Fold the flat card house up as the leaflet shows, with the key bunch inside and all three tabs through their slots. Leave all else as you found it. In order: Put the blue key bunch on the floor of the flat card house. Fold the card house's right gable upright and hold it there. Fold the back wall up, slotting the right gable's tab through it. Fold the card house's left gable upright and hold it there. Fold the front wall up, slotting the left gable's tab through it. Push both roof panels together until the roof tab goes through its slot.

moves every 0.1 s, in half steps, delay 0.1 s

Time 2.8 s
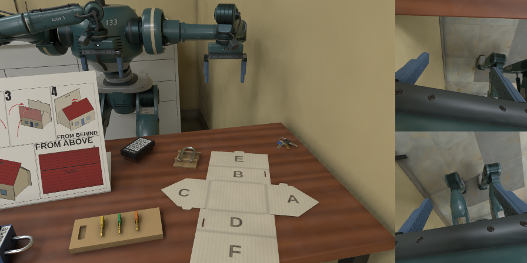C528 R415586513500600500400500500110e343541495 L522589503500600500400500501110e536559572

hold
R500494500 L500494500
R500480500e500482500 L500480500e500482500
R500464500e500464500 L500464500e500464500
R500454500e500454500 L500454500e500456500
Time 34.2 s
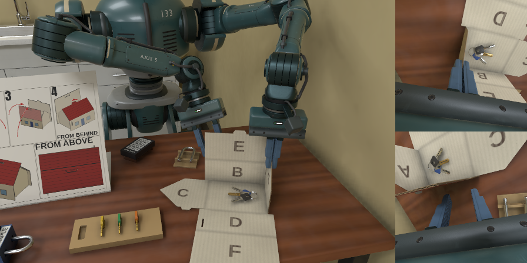C528 R507606417529591469407534513040e425534414 L541599391501600500401501515001e559525461

R405490490534488508500e393500485
R417500474532490508500
R449502480520494505500
hold
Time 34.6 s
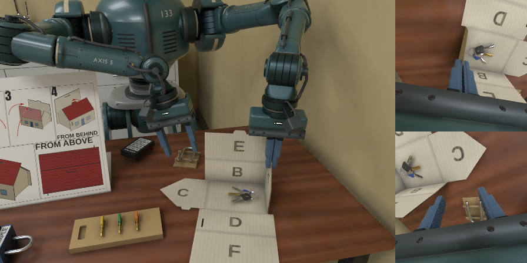C528 R488604414525597493404526513060e402534410 L541599391501600500401501515001e559525461

hold
R500500500
hold
Re508474504
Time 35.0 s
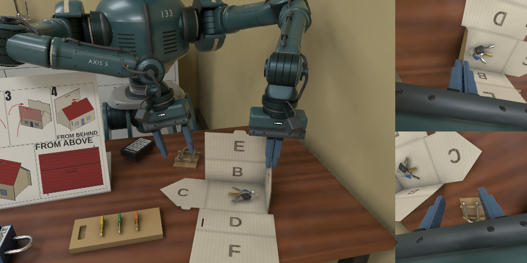C528 R487604414525597494404525512060e400534410 L541599391501600500401501515001e559525461

R502500500e516452507
Re516448509
Re517450511
Re512462509
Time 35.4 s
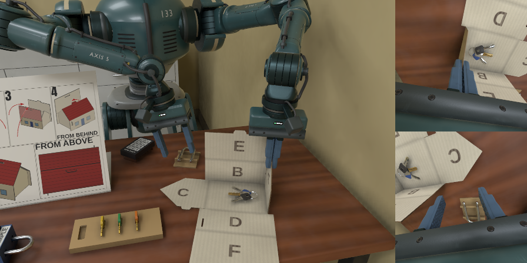C528 R487604414525597494404525513060e402526412 L541599391501600500401501515001e559525461

hold
hold
hold
R482514463502498502500
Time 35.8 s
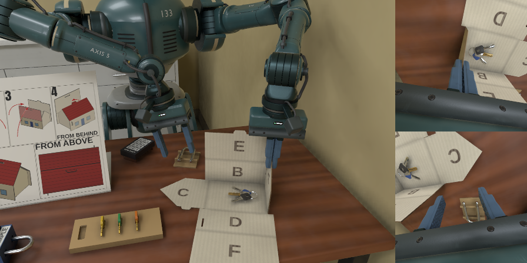C528 R487604414525597494404525513060e404522413 L541599391501600500401501515001e559525461

R465532428504496502500
R467556430504498500500
R480570451502500500500
R491564474
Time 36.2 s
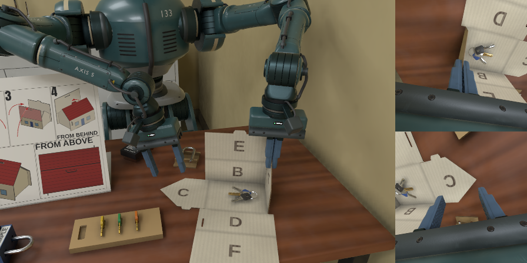C528 R481613401524597497404524512060e399528411 L541599391501600500401501515001e559525461

R496546492e510518498
R500522500e506504500
hold
hold
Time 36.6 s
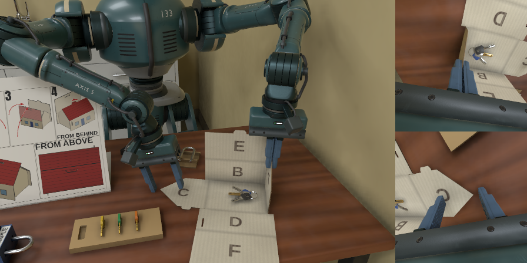C528 R480620399524597497404524512060e400534410 L541599391501600500401501515001e559525461

hold
R504502498 L508502498500500508500
R510498500 L512502497503500516500
R518498497 L510502498
R520494499500498498500
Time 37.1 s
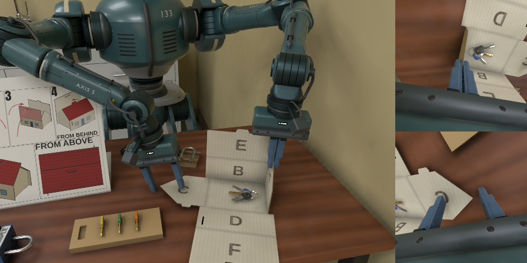C528 R481620399524597497404524512060e401534410 L542599391495600501401495515001e560527462

R518470499497498486500 L498504500500500498500
R518442497497500474500 L496502500500500494500
R522430495496500466500 L492502502500500490500
R526434495494502466500e454480506 L490502502500500490500
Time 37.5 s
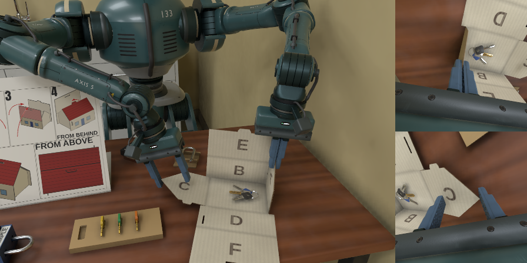C528 R485614399533594496406533511060e398533411 L542599391496600500401496515001e560527462

R532442492483508479500e490464506 L494502502500500494500
R534456492472514493460 L498502500
R524484495468516502460
R516508497470516505460
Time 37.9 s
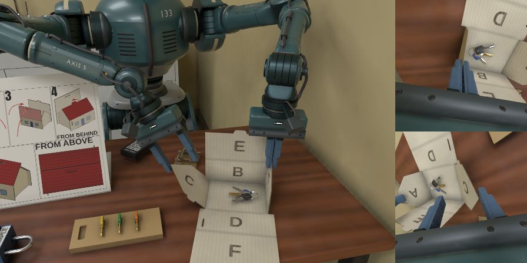C528 R491602397547586482414549510058e396526412 L541599391501600500401501515001e559526461

R518510497481512515460
R526502495491508526460
R528494495500504534500e583474516
R526492497504500534500
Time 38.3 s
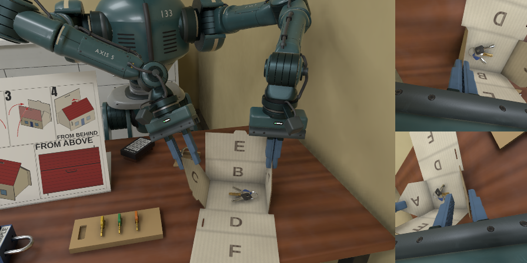C528 R496602397535587465409541510022e409522413 L541599391501600500401501515001e559526461

R524494497504500534500
R524496497504500536500 L500502500500500500519
R528496497504500536500
R526498499504500532500
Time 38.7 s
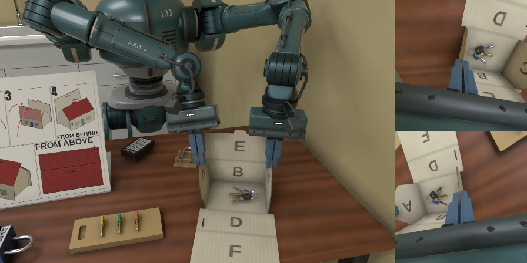C528 R501601396510594468402514512001e426521417 L541600391501600500401501515006e559526461

R516500501503500518500
L498498494
L496498466500498502500
R498500498500498500500 L495498442500494502500
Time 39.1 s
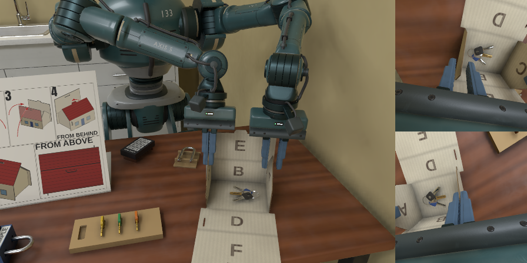C528 R505601396496595470401499512001e436524421 L541600391501600500401501515020e559526461

R496500492500486500500 L502504450500486504500
R491500488500474500500 L506508468498476506480
R491500488500468500500 L515510479496472506500
R491500488500468500500e476494491 L517512483496472506500e496508496
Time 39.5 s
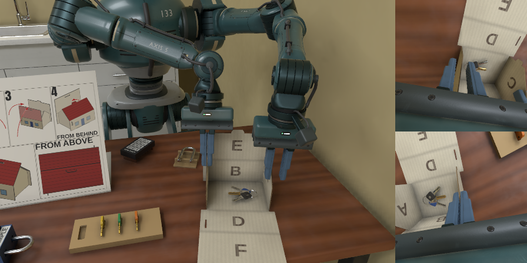C528 R504601394499595469400499502001e434524420 L541600381498600500400498504018e551532454

R491500488500468500500 L519514487496470506500
R491500488500470500500 L520514489496470506500
R489500488500470500500 L522514493498472506500
R491500488500468500500 L522514493498472506500
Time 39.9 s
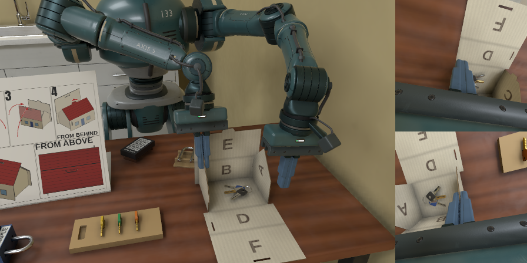C528 R502601392506595470403500478001e428523417 L545603378494600495402493482000e551534454

R491500488500468502500 L522514493498470506500
R489500488498468502500 L522516495496470506500
R489500488500468500500e474498493 L522516495496472506500
R492500490500470500500e476502493 L522516495498472508500
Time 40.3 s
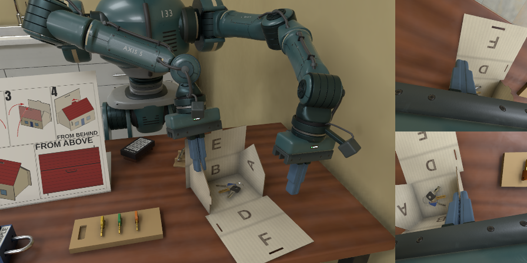C528 R500601389513595472411499454001e422524415 L550606376490599491409487461000e553537455

R489500488500470500500e476504493 L522516495498472508500
R490502490500468500500e476506493 L520516495496472506500
R489500488498468500500e476508493 L520516495496472506500
R492500490498468500500 L520518495498470506500
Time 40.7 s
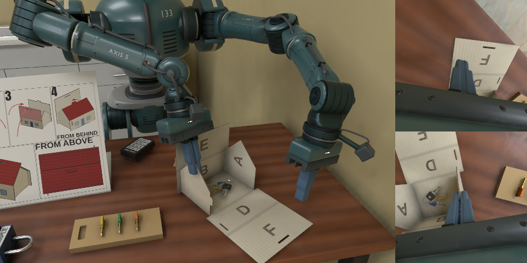C528 R498601387520595476424499435001e416525413 L554609375487598487420481443000e555540456

R492500490500470500500 L518520495498470506500
R489500488500472500500 L514522497498472506500
R494500492500482500500 L508530498498474506500
L502536498498478506500
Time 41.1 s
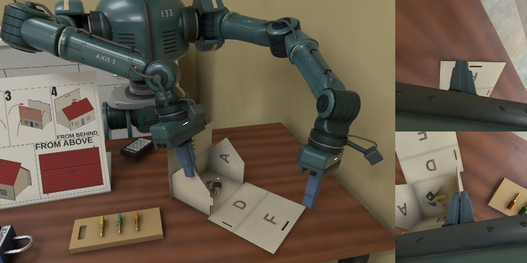C528 R496601385525595481441499419001e412528412 L558614374486597482436477427000e556543457

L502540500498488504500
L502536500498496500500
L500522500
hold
